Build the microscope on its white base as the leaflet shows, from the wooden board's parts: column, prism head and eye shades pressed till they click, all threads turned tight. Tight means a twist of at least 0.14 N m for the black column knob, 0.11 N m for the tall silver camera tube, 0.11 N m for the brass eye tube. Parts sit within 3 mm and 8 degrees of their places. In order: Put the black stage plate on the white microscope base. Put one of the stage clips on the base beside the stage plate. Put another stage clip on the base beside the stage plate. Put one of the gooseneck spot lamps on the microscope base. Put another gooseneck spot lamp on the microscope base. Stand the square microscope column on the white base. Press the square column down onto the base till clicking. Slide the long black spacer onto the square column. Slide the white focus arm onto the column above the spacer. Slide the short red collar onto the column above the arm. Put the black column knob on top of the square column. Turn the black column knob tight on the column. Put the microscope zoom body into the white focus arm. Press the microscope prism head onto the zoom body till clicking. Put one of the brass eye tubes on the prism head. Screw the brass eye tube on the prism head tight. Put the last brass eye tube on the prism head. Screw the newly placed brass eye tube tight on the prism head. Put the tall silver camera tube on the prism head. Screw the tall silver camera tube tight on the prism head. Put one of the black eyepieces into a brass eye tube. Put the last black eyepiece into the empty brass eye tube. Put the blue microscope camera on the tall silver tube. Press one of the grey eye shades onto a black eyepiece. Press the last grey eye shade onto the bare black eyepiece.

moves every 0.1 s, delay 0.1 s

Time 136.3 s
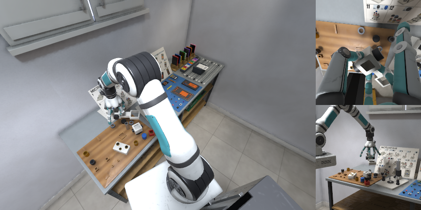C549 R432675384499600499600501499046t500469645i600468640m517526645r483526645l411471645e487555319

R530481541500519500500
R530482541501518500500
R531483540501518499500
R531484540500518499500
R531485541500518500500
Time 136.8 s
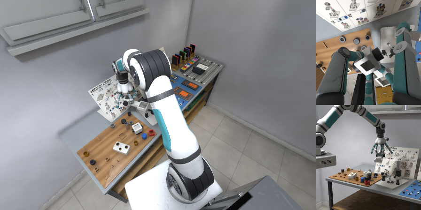C549 R448666406499600500594500465046t500469645i600468640m517526645r483526645l411471645e494557326

R531487541500518500500m488467481r512468481
R531488541500518499500
R531490541500518499500
R531492540501517499500
R527496535501515500500
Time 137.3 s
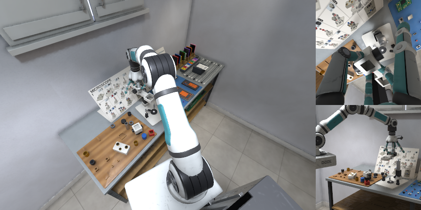C549 R464661429499600499576500435046t500469645i600468640m517526645r483526645l411471645e500565337

R521501527500512500500
R514506517500508500500
R507510508500505499500
R502508501m489467481r511467481
hold
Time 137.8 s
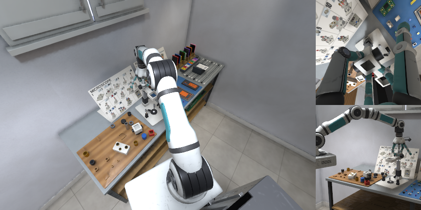C549 R472664439499600499564500423046t500469645i600468640m517526645r483526645l411471645e503575345

hold
hold
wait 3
R501499498m490467481r510467481
hold
hold
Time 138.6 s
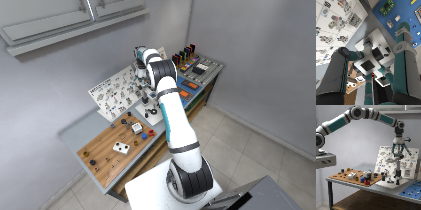C549 R472665439500600500564500423046t500469645i600468640m517526645r483526645l411471645e502575345

R500498499
hold
hold
Rm491467481r509467482
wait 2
R501499499
R501501499
R502502499
R502503498500500499500
